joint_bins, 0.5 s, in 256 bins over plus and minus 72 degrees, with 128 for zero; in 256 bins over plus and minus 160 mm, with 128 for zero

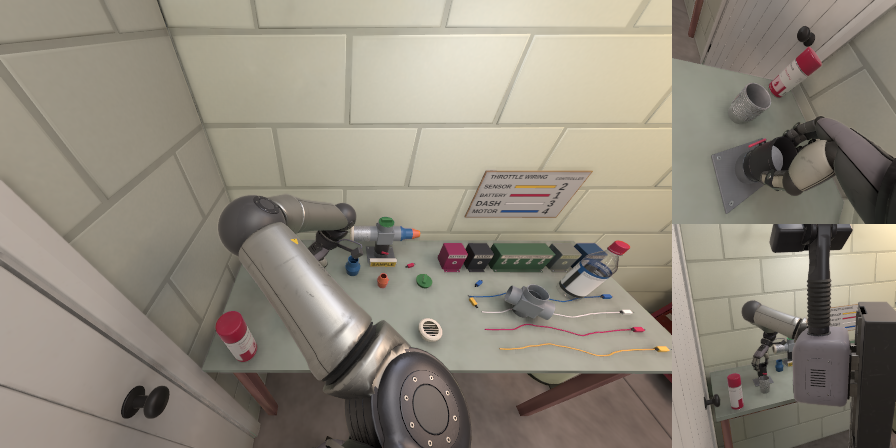R joints 110 8 -60 99 -94 91 20, 370 -380 81, -1 1 -100, 50 86 0, 41, tips 12 14 104, 17 67 105, 3 67 105, -11 60 103. Torso joints 696. Base. Head -57 41. Camera 96 -73 641, 41 -63 -66, -84 -54 0

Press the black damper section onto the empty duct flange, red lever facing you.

126 129 130 127 129 127 127 83 128 128 128 128 128 128 128 128 128 128 128 128 128 128 128 128 128 128
